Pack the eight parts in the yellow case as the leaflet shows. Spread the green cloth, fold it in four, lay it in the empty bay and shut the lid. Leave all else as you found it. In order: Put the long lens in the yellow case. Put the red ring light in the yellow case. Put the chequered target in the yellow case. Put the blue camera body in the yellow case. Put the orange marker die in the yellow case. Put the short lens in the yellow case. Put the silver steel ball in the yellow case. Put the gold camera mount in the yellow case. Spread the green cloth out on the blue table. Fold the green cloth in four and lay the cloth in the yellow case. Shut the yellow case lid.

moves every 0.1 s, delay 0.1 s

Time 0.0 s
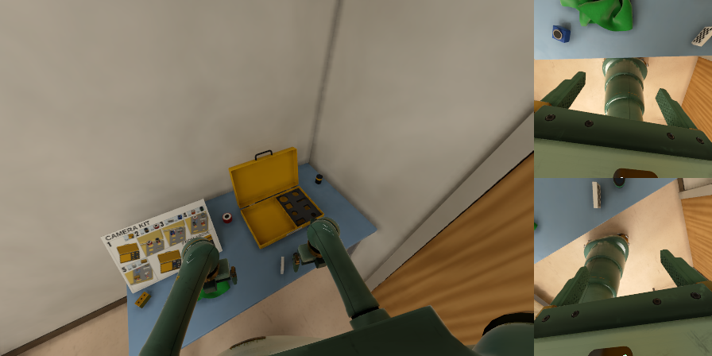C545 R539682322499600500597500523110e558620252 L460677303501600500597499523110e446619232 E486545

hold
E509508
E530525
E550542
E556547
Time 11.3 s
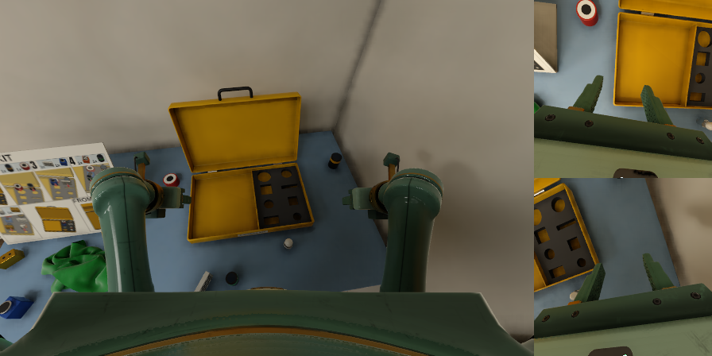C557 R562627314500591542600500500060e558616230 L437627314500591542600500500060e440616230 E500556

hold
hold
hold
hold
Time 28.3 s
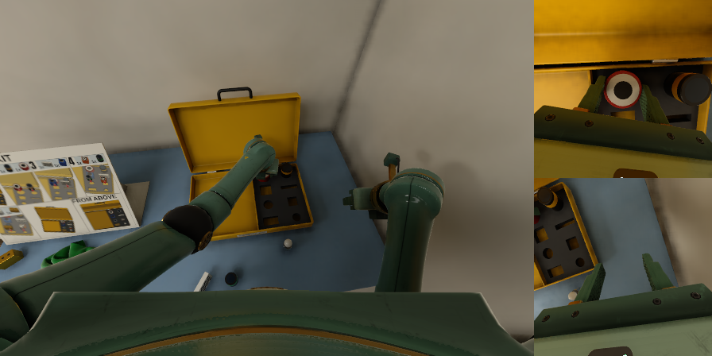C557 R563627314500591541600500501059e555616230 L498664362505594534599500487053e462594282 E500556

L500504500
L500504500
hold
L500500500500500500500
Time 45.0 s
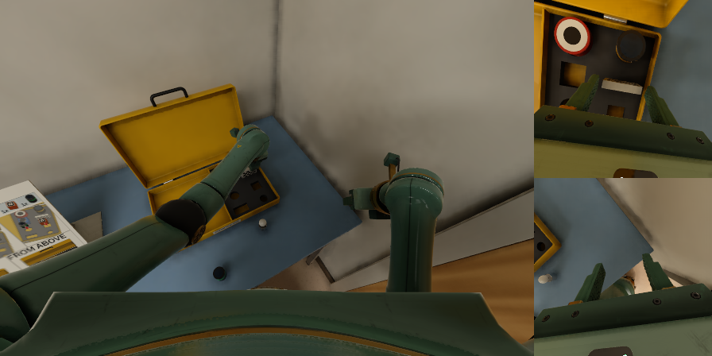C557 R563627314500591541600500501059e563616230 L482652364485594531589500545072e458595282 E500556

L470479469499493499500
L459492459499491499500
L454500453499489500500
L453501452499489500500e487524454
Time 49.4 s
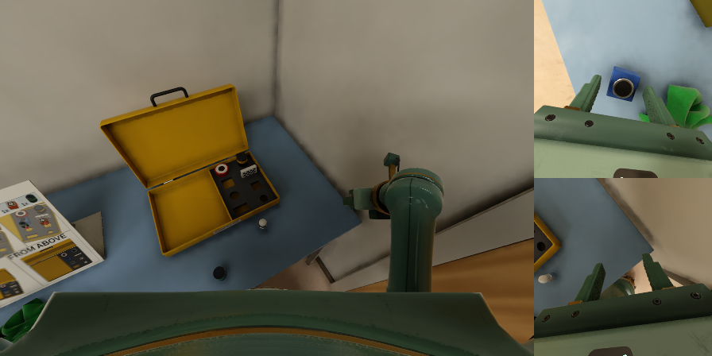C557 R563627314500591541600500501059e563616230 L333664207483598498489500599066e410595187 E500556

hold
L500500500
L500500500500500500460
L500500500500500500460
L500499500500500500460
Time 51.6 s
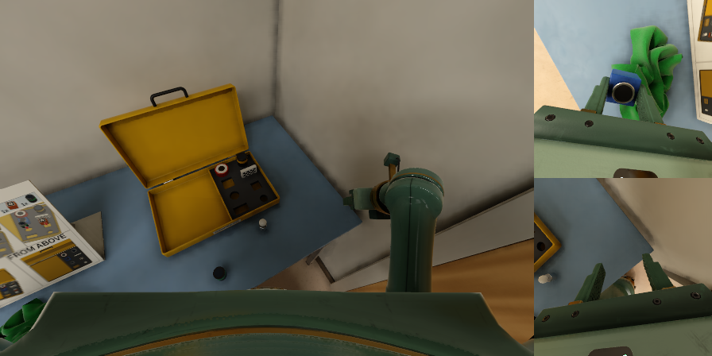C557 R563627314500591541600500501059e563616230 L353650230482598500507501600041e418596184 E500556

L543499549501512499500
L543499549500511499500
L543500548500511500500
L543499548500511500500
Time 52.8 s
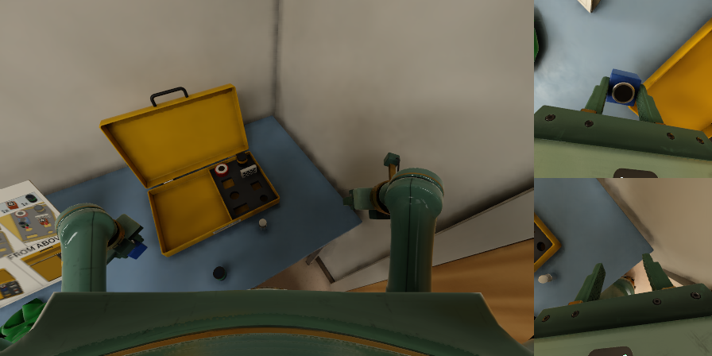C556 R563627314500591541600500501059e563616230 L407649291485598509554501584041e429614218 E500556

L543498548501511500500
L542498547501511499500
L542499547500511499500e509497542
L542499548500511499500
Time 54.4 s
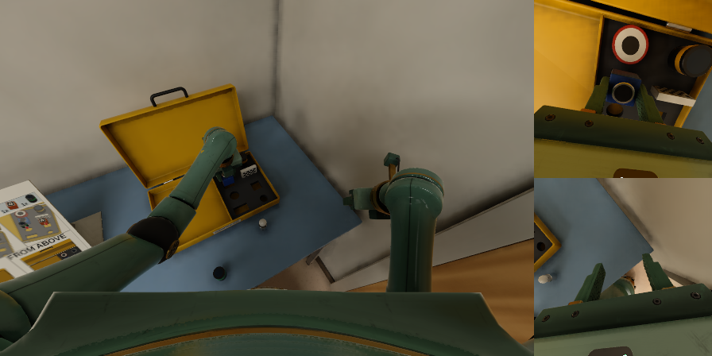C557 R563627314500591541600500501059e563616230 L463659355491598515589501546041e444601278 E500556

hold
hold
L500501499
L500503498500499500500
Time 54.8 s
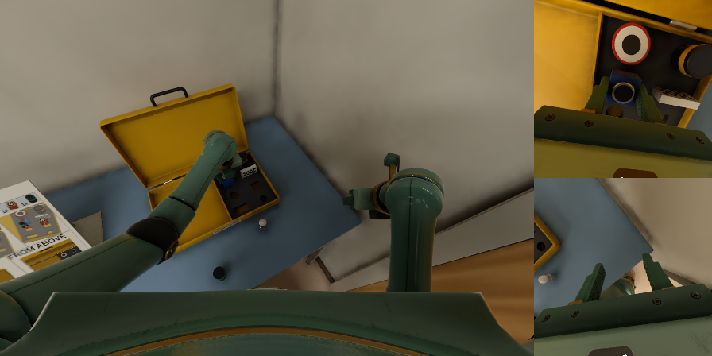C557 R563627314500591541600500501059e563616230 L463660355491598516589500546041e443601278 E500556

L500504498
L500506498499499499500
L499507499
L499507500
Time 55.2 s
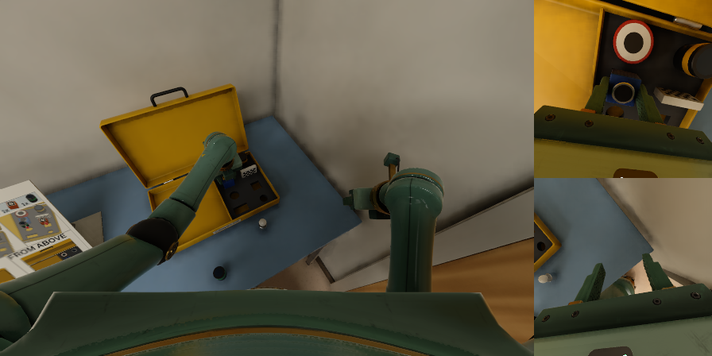C556 R563627314500591541600500501059e563616230 L463662355492598515588500547041e443601278 E500556

L500505500
L500504500
L500504500
L500506500
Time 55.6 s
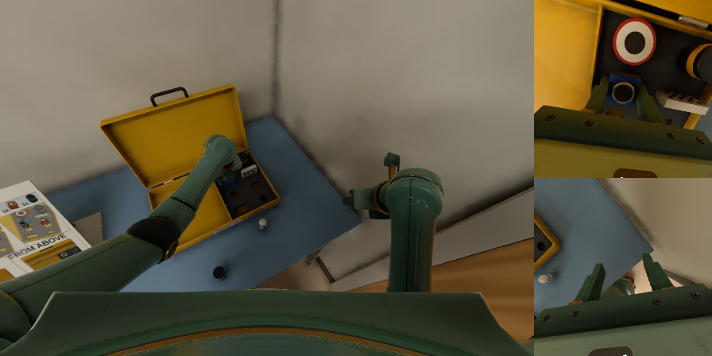C556 R563627314500591541600500501059e563616230 L463664355492598516588500547041e443601279 E500556

L500500500500500500500
hold
hold
hold
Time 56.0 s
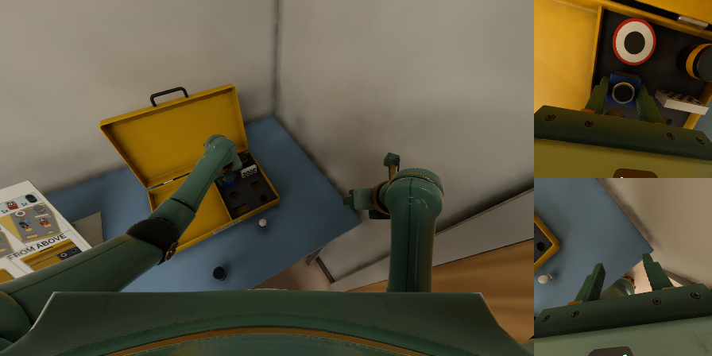C557 R563627314500591541600500501059e563616230 L463663354492598516588500547041e443601278 E500556

hold
hold
L500500500499500500510
L500500500500500500509
hold
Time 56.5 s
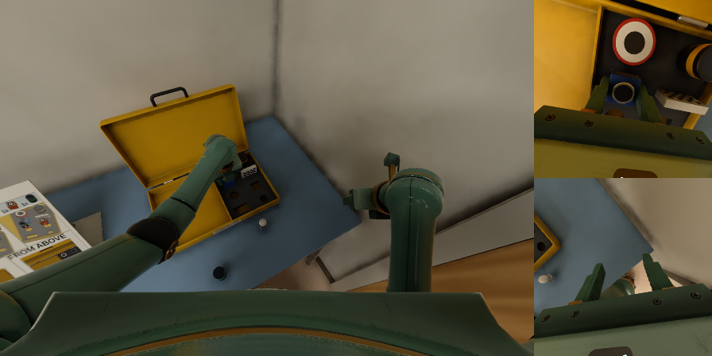C557 R563627314500591541600500501059e563616230 L463663355492599515588500547051e444601278 E500556

L499500499
L499498499
L500488499
L500477499
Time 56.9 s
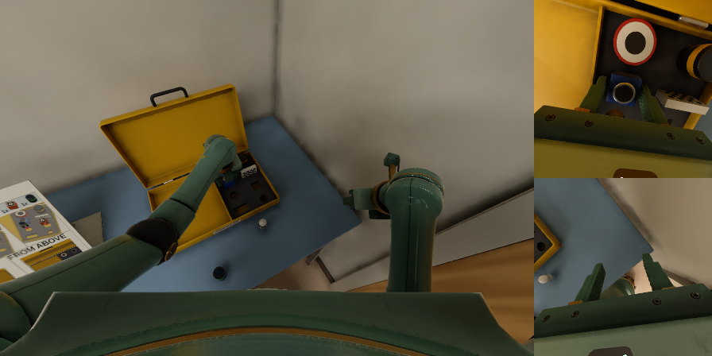C557 R563627314500591541600500501059e563616230 L463663354492598516588500547050e443601278 E500556

L498468496500501501500
L494464490501504501503
L486465479503508501500
L478469468505511502500
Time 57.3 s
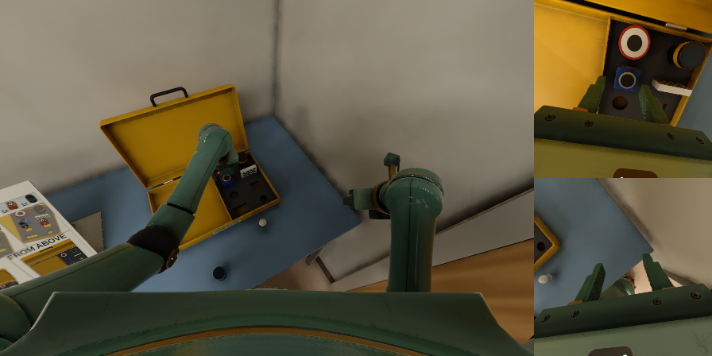C557 R563627314500591541600500501059e563616230 L461649351492598518590499543053e444604274 E500556

L474474460507513502500e477521457
L472476457507515502504e471518454
L471477456507515503500e469513454
L472477457507515503500
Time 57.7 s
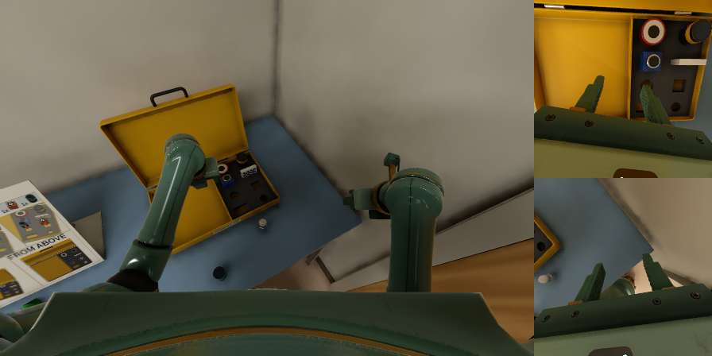C557 R563627314500591541600500501059e563616230 L449636332495595531598498522057e432613252 E500556

L474479459506515502500
L476481463505513502503
L481485471504510502500
L487489479503507501500
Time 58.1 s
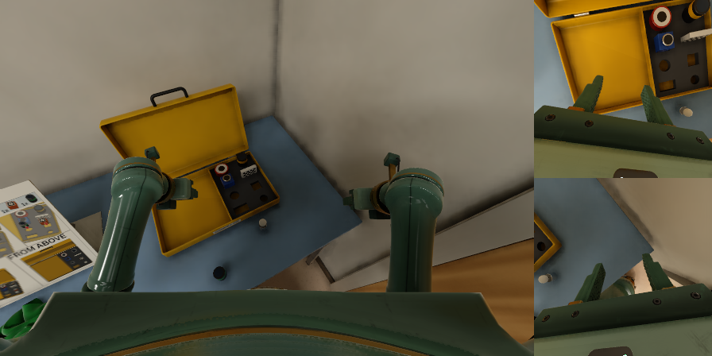C556 R563627314500591541600500501059e563616230 L439629318498592540600500505060e421614238 E500556

L494494489502504501500
L498498496
hold
hold
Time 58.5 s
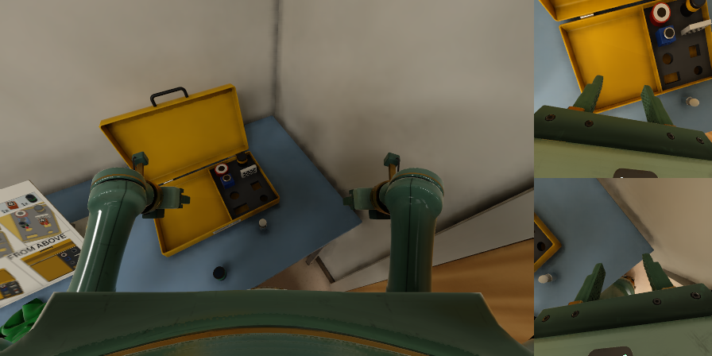C557 R563627314500591541600500501059e563616230 L437627314499591542600501500060e416613232 E500556

hold
B499501499
B496502498
B493503497
B491505496
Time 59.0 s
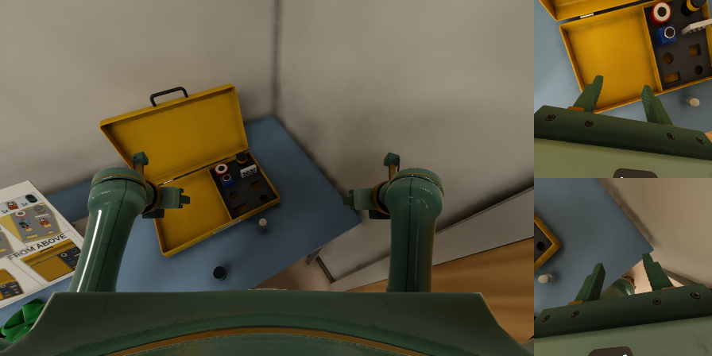C557 R563627314500591541600500501059e563616229 L437627314499591542600501500060e416613231 E500556

B488507495
B485508493
B483509491
B481511490
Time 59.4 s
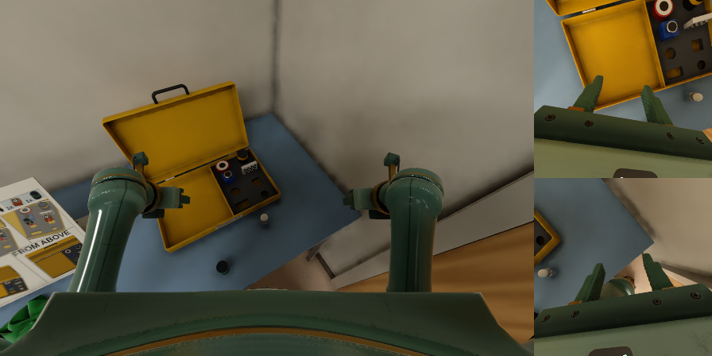C557 R563627314500591541600500501059e563616229 L437627314499591542600501500060e416613231 E500556

B478513490
B475514488
B473515487
B470516486
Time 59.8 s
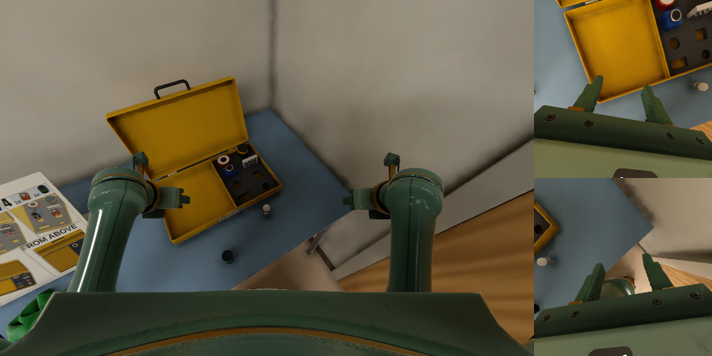C557 R563627314500591541600500501059e563616230 L437627314499591542600501500060e416613232 E500556

B468518485
B466519483
B464520483
B462522482
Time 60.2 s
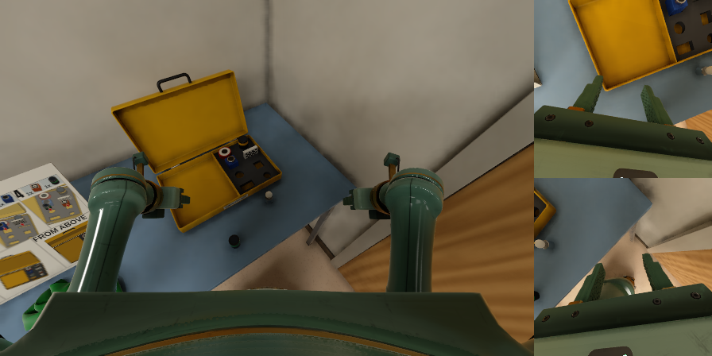C557 R563627314500591541600500501059e562616227 L437627314499591542600501500060e415613230 E500556

B461523481
B459523480
L500500500 B457524479
B455525478
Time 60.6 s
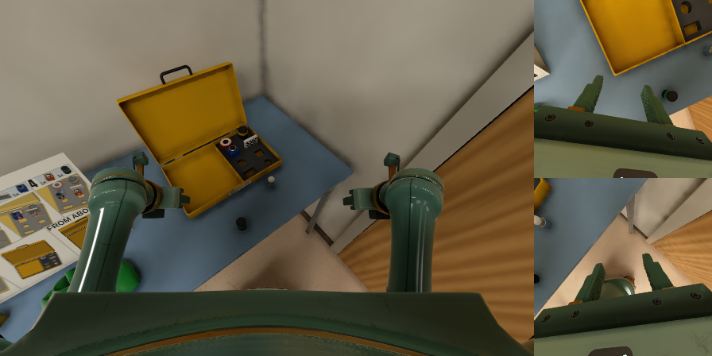C557 R563627314500591541600500501059e563616230 L437627314499591542600501500060e416613232 E500556

B454526478
B453527477
B452528477
B450529476
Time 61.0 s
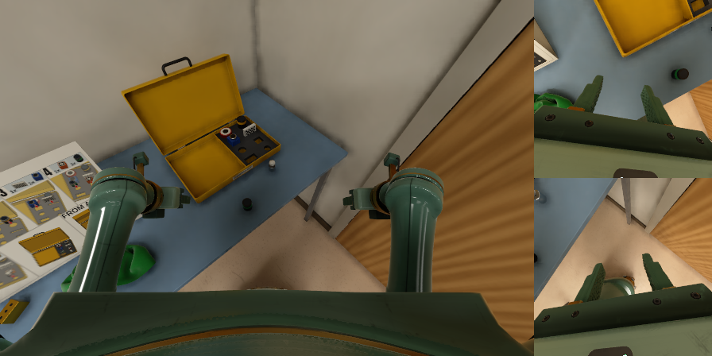C557 R563627314500591541600500501059e562616227 L437627314499591542600501500060e415613230 E500556

B449529476
B449529475
B449529475
B448530475
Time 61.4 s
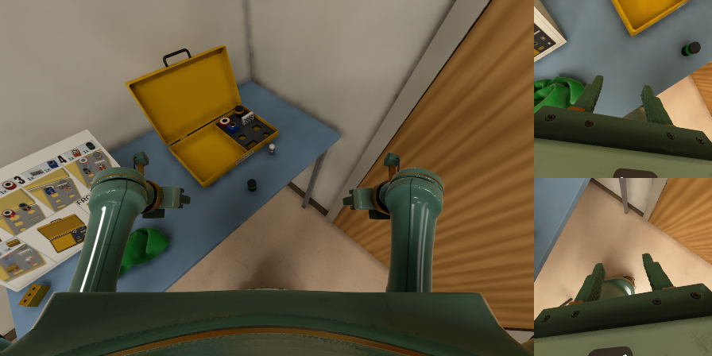C556 R563627314500591541600500501059e562616227 L437627314499591542600501500060e415613230 E500556

B447530475
B447530474
B447531474
B448531474
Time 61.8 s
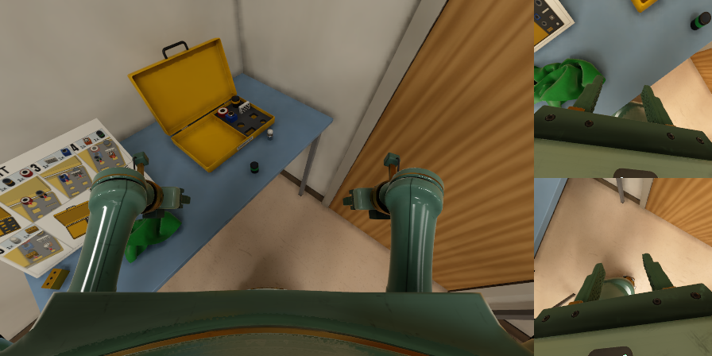C556 R563627314500591541600500501059e563616230 L437627314499591542600501500060e416613232 E500556

B448530475
B448529475
B448529475
B449529475
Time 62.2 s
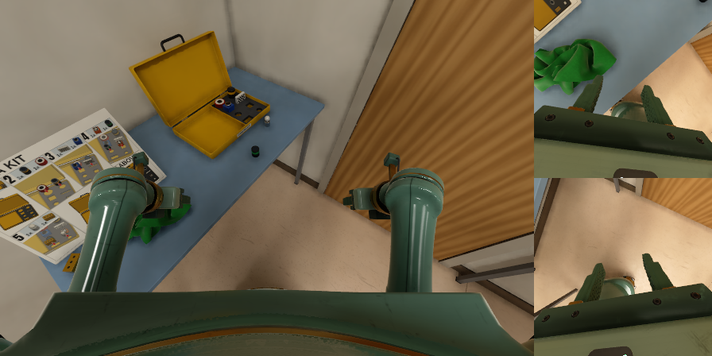C556 R563627314500591541600500501059e562616227 L437627314499591542600501500060e415613230 E500556

B450529476
B451529476
B452528477
B453527477
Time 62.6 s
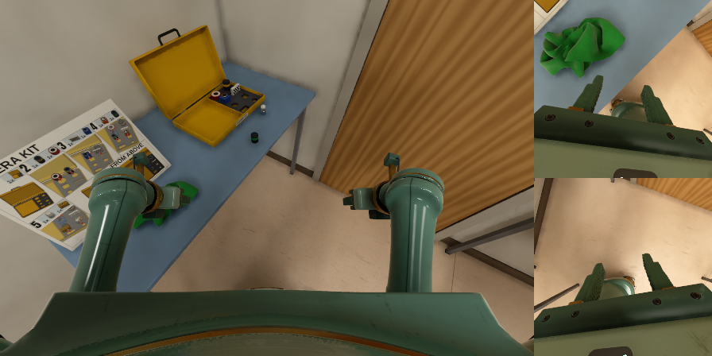C557 R563627314500591541600500501059e563616230 L437627314499591542600501500060e416613232 E500556

B454526478
B456525479
B457524479
B459523480
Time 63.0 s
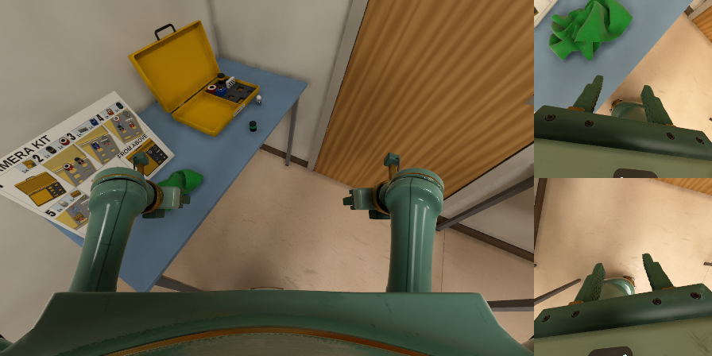C556 R563627314500591541600500501059e563616230 L437627314499591542600501500060e416613232 E500556

B461522481
B462521482
B464520483
B467519484
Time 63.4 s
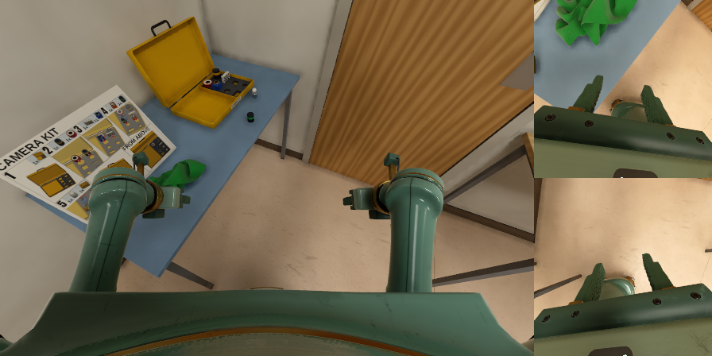C557 R563627314500591541600500501059e562616228 L437627314499591542600501500060e415613231 E500556

B469518485
B471516486
B473515487
B476513488
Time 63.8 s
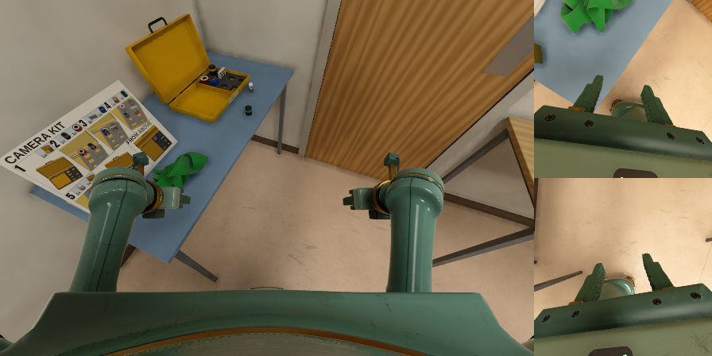C557 R563627314500591541600500501059e563616230 L437627314499591542600501500060e416613232 E500556

B478512490
B481511491
B483509492
B486508493
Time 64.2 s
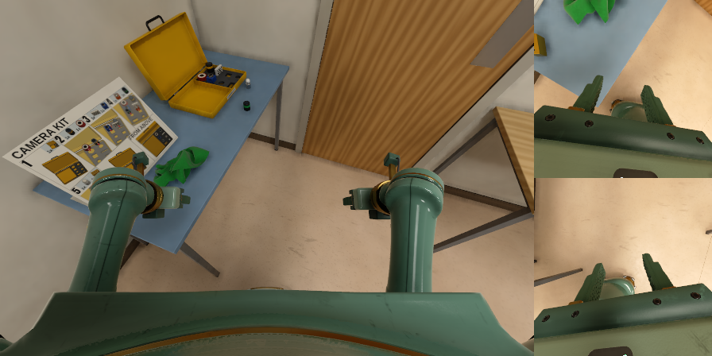C556 R563627314500591541600500501059e563616230 L437627314499591542600501500060e416613232 E500556

B489506495
B491505496
B494503497
B497502498
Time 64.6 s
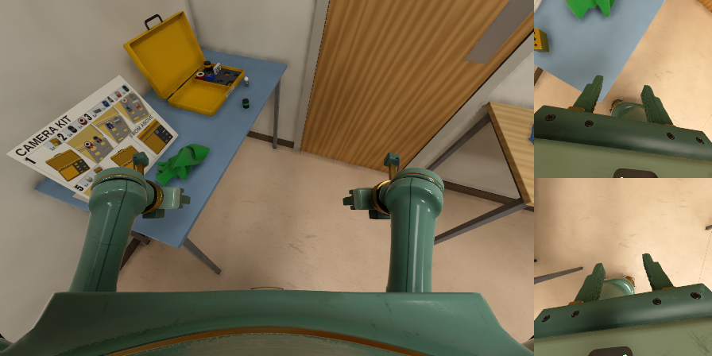C557 R563627314500591541600500501059e563616230 L437627314499591542600501500060e416613232 E500556

hold
B500504500
B500509500
B499515500
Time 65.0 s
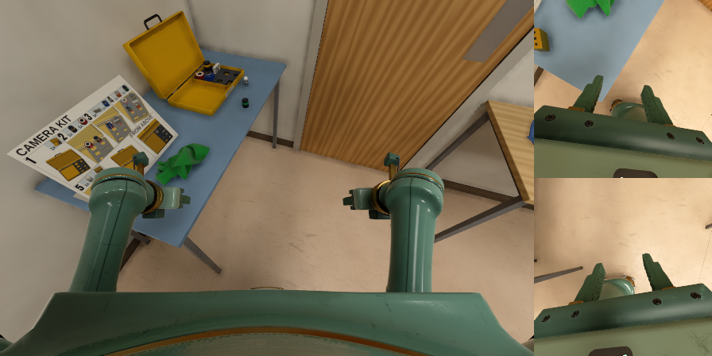C557 R563627314500591541600500501059e562616230 L437627314499591542600501500060e415613232 E500556

B499519500
B500523500
B500528500
B499533500
